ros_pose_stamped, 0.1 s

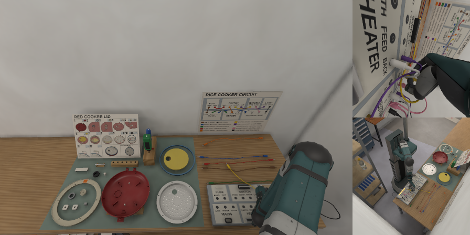R 445 -276 61, 24 -82 -52, 96 28 0, 0, tips 16 36 107, 18 55 110, 7 45 63. Base. Camera 24 182 940, 74 8 -66, 10 -99 0
pose: {position: {x: 0.4446, y: -0.2757, z: 0.0605}, orientation: {x: 0.523, y: 0.697, z: -0.295, w: 0.392}}
gripper: {position: 0.0000}
thumb: {thumb_x: 0.0164, thumb_y: 0.0359, thumb_z: 0.1069}
index: {index_x: 0.0183, index_y: 0.0554, index_z: 0.1100}
middle: {middle_x: 0.0067, middle_y: 0.0452, middle_z: 0.0625}
base: {forward: 0.0000, left: 0.0000, turn_left: 0.000}

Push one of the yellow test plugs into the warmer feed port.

pose: {position: {x: 0.4527, y: -0.2870, z: 0.0564}, orientation: {x: 0.526, y: 0.695, z: -0.297, w: 0.391}}
thumb: {thumb_x: 0.0208, thumb_y: 0.0581, thumb_z: 0.0918}
index: {index_x: 0.0243, index_y: 0.0327, index_z: 0.0921}
middle: {middle_x: 0.0068, middle_y: 0.0452, middle_z: 0.0626}
base: {forward: -0.0001, left: 0.0000, turn_left: 0.000}
